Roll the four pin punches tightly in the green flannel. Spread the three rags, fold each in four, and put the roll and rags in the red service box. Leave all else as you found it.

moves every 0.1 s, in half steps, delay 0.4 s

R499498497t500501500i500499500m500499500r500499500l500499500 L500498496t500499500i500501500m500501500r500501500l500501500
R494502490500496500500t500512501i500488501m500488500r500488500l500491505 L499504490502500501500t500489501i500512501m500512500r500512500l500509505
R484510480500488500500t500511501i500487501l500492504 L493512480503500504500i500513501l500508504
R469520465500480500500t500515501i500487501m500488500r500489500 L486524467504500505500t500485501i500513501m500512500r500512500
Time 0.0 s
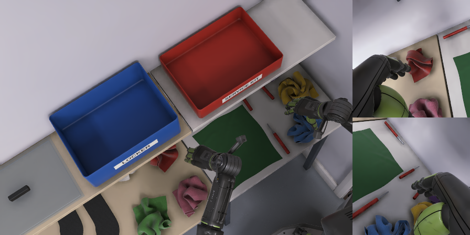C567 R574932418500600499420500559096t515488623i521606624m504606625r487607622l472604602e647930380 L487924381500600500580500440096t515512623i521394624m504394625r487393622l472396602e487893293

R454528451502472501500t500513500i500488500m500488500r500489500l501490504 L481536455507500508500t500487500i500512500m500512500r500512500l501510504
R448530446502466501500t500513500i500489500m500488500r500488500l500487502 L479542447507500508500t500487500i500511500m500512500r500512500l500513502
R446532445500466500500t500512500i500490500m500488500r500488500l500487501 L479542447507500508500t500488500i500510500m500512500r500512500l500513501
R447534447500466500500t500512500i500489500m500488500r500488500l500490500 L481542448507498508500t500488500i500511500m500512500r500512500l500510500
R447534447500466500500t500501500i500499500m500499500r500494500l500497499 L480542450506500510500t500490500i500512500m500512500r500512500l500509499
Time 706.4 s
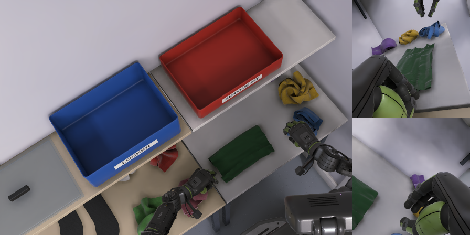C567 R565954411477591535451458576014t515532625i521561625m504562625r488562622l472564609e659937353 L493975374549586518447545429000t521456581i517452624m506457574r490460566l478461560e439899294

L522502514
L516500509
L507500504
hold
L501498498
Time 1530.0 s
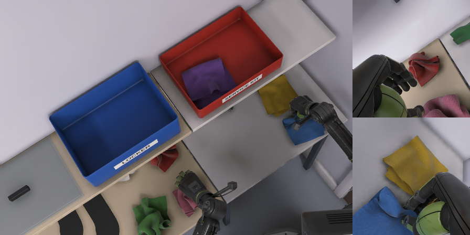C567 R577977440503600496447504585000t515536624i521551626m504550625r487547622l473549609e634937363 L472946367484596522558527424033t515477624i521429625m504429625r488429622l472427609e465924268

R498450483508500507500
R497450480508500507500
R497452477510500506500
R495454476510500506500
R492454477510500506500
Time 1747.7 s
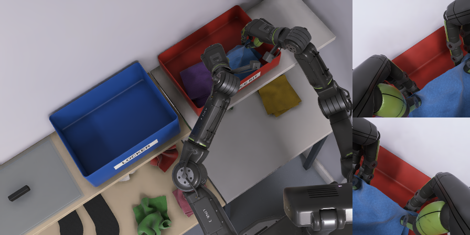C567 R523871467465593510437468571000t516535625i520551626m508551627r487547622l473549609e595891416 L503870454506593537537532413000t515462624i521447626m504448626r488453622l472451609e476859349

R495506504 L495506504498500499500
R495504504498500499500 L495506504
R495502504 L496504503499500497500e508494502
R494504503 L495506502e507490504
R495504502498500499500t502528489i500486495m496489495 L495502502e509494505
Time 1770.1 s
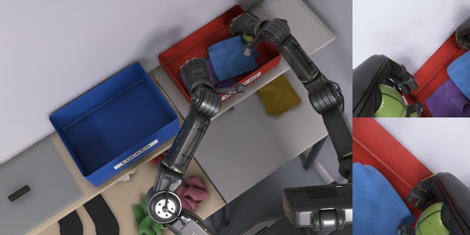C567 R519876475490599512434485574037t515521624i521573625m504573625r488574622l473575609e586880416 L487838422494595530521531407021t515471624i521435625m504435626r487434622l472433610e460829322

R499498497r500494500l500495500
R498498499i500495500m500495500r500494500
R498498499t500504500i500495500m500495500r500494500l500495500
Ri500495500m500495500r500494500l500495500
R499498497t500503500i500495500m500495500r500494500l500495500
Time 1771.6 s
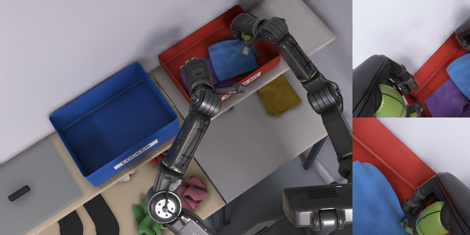C567 R518877476490599510434486574006t515534624i521554626m504555626r488553621l473558609e586879416 L487838422494595530521531407021t515471624i521435625m504435626r487434622l472433610e460829322

R499498497t500506500
Rt500507500
Rt500507500
Rt501508499
Rt502514494i499495498m500496498
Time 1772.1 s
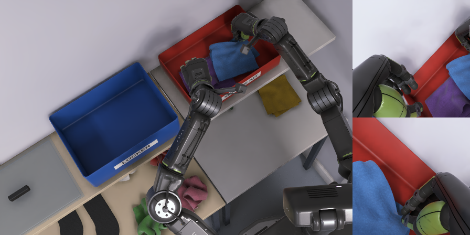C567 R518877477490599510434486574000t515538625i522548625m504548625r488547621l473550610e585879416 L487838422494595530521531407021t515471624i521435625m504435626r487434622l472433610e460829322

Rt503526489i498487495m501493496
Rt504533484i497483492m501490495
hold
hold
Rt505525487
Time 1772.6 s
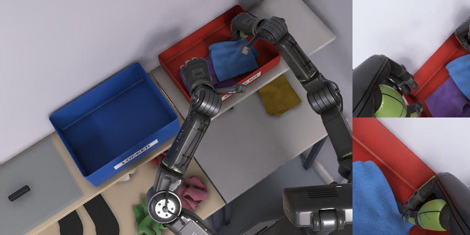C567 R518877477490599510434486574000t514543626i522550625m504548626r488547621l473549609e585879416 L487838422494595531521531407021t515471624i521435625m504435626r487434622l472433610e460829322

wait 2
R498498499
R497498501
R496496503
R495496504502500501500
R494496506
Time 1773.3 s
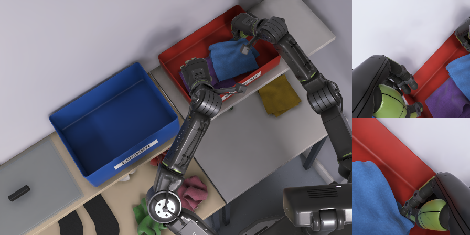C567 R518878477490599510434486574000t513550623i523548625m502548626r488547621l473549609e585879416 L487838422494595530521531407021t515471624i521435625m504435626r487434622l472433610e460829322

R494496506502500501500
R494494506
R494496506502500501500
R494496506
R496498507502502501500t502494502i498502501m502503500r500504500l500503500
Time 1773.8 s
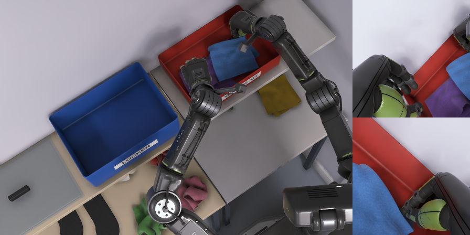C567 R517877479490599511435485574000t513550623i523548625m502548626r488547621l473549609e584878416 L487838422494595530521531407021t515471624i521435625m504435626r487434622l472433610e460829322

R497496505t501493501i499503501l500504500
R497496501502500501500i500502501
R498496499t501495500m500501500
Rt500497500i501499500
Rt500498500
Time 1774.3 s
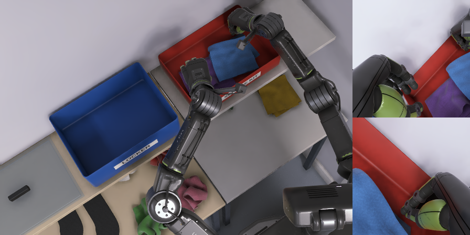C567 R515877481489599512435484574000t513549623i522549625m502548626r488547621l473550609e582876416 L487838422494595531521531407021t515471624i521435625m504435626r487434622l472433610e460829322

Rt500499500
Rt500498500
hold
Rt500499500
hold
Rm499501500
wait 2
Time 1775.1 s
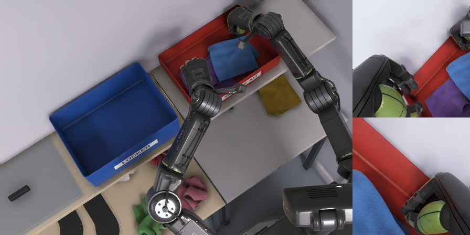C567 R515877482489599513435483574000t513545622i523550626m503550625r488551621l473553609e582876416 L487838422494595531521531407021t515471624i521435625m504435626r487434622l472433610e460829322

Rt500499499
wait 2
R500484496502500501500t500498501i501502501m500502501r500501500l499501500
R500468491503500502500t500491502i502509502m499508501r499508501l499507500
R502452485505500503500t500481502i501517502m500517501r500511500l499513500
R504446477505498503500t500479501i500515500m500517500r500515500l500515500
R506442469505498503500t501485500i500516500m501513499r501510499l500510500
R509446464504496505500t501493500i499508499r500509500l500508500
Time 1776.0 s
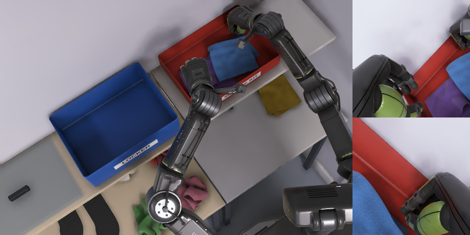C567 R515876482488598513435483574000t513544621i523550626m502551625r488551621l473553609e582875416 L487838422494595530521531407021t515471624i521435625m504435626r487434622l472433610e460829322

R512450458504496505500t501499500i498504499m501502500l500504500
R513456452504496505500t501500501
R511460447504496505500
R513466443504496505500t501501501i499499500
R516468443505496503500m501500499e514504503
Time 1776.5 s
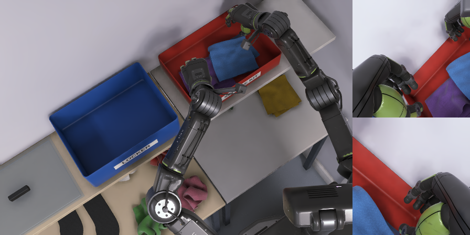C567 R516861476484597518434476572034t514522623i524571627m503570625r488569621l472571610e583871416 L487838422494595531521531407021t515471624i521435625m504435626r487434622l472433610e460829322

R517470441505496503500e514502503
R517472441504496505500e512504502
R516474443504496505500
R513478452503496504500
R509482464
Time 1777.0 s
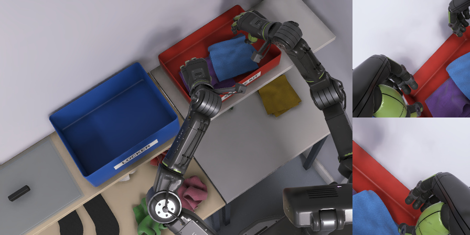C567 R520851461480595522433470568032t515523624i521570626m504570625r487570622l472572609e587873417 L487839422494595530521531407021t515471624i521435625m504435626r487434622l472433610e460829322

R505490480500498500500
hold
hold
hold
hold
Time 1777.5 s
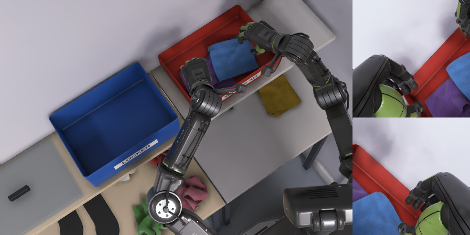C567 R523846450476594524432466565032t515523624i521570626m504570625r487570622l472572609e589874417 L487838422494595531521531407021t515471624i521435625m504435626r487434622l472433610e460829322

B496500500
B483500500
B469500500
B461500500
B463500500
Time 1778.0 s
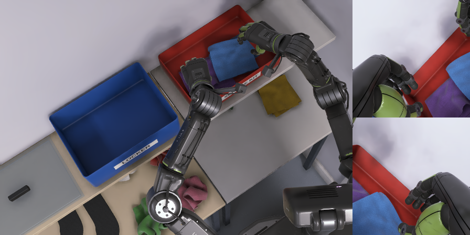C567 R523846450476594524432466565032t515523624i521570626m504570625r487570622l472572609e589873417 L487838423494595530521531407021t515471624i521435625m504435626r487434622l472433610e460829322

B474500500
hold
hold
hold
hold
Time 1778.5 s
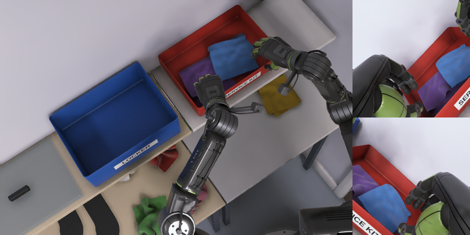C567 R534844433475594525432465564032t515523624i521570626m504570625r487570622l472572609e598873405 L498837406493595531520532408021t515471624i521435625m504435626r487434622l472433610e468829309

hold
hold
hold
hold
hold
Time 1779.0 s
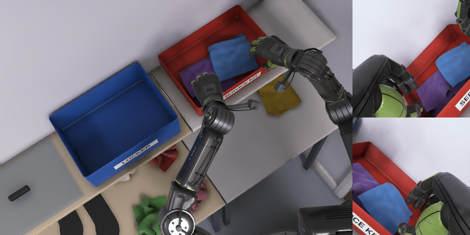C567 R531847437476594523432467565032t515523624i521570626m504570625r487570622l472572609e598874403 L495840410494595530521530407021t515471624i521435625m504435626r487434622l472433610e470830308

hold
R502498488504502505500t500491500i500509499m500509500r500510500l500510500 L497502485506498501500t500509500i500491500m500491499r500491500l500490500
R510494469510504510500t500490500i500510499m500510500 L495502463513494505500t500521500i500479500m500480499r500485500l500479500
R515494456517506514500r500509500l500509500 L489504446519490506500i500481500m500481500l499481500
R517496450522508519500 L485510437524490506500r500487499l501489499
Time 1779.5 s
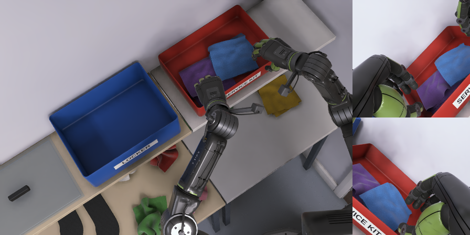C567 R533846435476594524432466565032t515523624i521570626m504570625r487570622l472572609e599873403 L497838408494595530521531407021t515471624i521435625m504435626r487434622l472433610e470829308

R514502451521510521500 L482518437526490507500l501497499
R512506454520508518500 L479524443523488508500
R509514459515508513500 L481532448518488505500
R509526464510506510500 L482538454511490504500
R505538471506506506500 L481550457507492504500e477524467
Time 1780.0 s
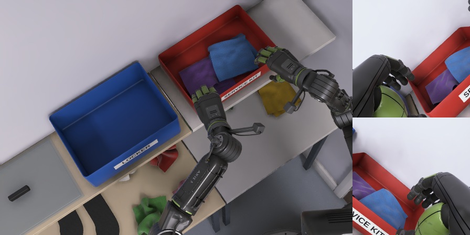C567 R536845428467587536439451563051t515514624i521580625m504580625r487581622l472583610e602880403 L495840399488590543524544414060t515491624i521416625m504415625r487419622l471413610e462831298

R500548475501506503500 L480560461503492502500e478526469
R498554478498506499500 L478562465500492500500e481528476
R497556480 L477564467498492499500
R497556480498504499500 L479566468498492499500
R499558481497504498500 L481566469498494499500
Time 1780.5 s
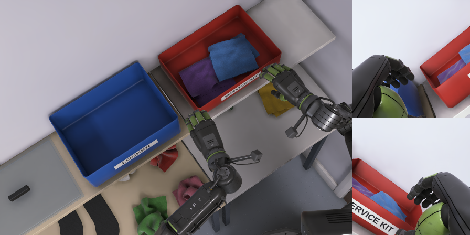C567 R538852417460577550451436560052t515514624i521580625m504580625r487581622l472583610e606891401 L488852384478581555530559425063t515492624i521415625m504415625r487414621l472412609e453838285

R499560481496504495500 L482566471496494500500
R498564483494504494500 L482568474492494498500e487526482
R499568486491502492500 L482568479491496495500
R500568488489502491500 L484568480491498495500
R500568488489502491500 L486570481490498494500
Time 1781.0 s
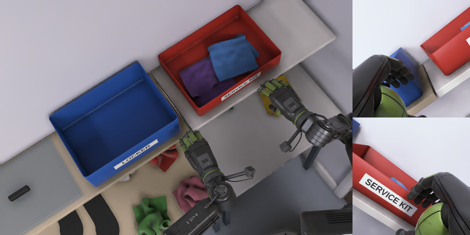C567 R537869412463579549453438563052t515514624i521580625m504580625r487581622l472583610e609903397 L482871376475581552536558427063t515492624i521415625m504415625r487414621l472412609e448847279

R498570487488502493500 L485572482490496494500
R500570488488502493500 L485570482489496496500e494524490
R500570488489502491500 L485570482489498496500e494520485
R499570493489502491500 L485568485490498494500
R501570498489502491500e524522481 L486570488490498494500
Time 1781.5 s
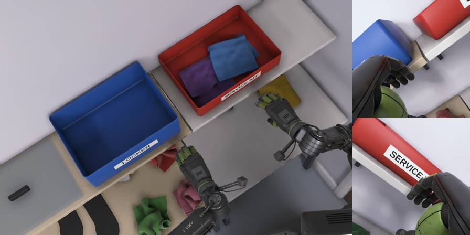C567 R537886409469584544451447569052t515514624i521580625m504580625r487581622l472583610e613913392 L478889370477586545540551424063t515492624i521415625m504415625r487414621l472412609e445856274

R501570507489502491500e526518482 L485570494488500493500
R500570516488502493500e524518481 L487572502488502493500
R500572521486502492500 L489570508487502495500
R503572523486504492500 L489572508487502495500
R502570524487504490500 L489570508488502493500
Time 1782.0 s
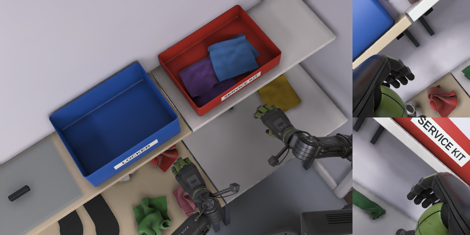C567 R536908406478591534448460575052t515514624i521580625m504580625r487581622l472583610e618921386 L473911366481592534545539420063t515492624i521415625m504415625r487414621l472412609e444863271

R502566522487502490500 L490568506488502493500e502516517
R500554516490500494500 L493556505490502494500
R502538513493502496500 L495538504493502496500
R503518506 L500518500
L501502498
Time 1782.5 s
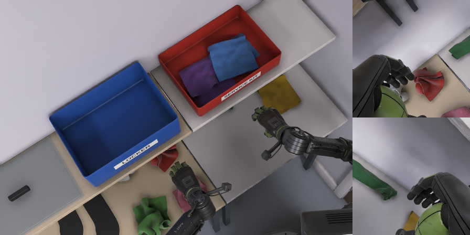C567 R537929412486597522448474581052t515514624i521580625m504580625r487581622l472583610e623925381 L469931367488597523545526415063t515492624i521415625m504415625r487414621l472412609e444870273

R501498498
hold
hold
hold
R503498499 L502498501
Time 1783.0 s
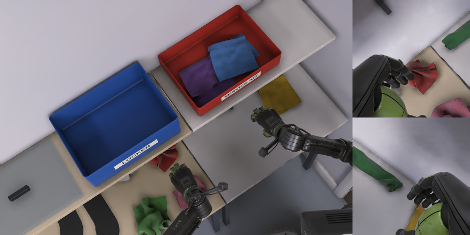C567 R537936414489598517448479583052t515514624i521580625m504580625r487581622l472583610e624927380 L468939368491598519545521413063t515492624i521415625m504415625r487414621l472412609e444873276

R504498500 L503498502
hold
hold
hold
R502504513498500499500t500506500i500495500m500496500r500495500l500497500
R503514527498502499500
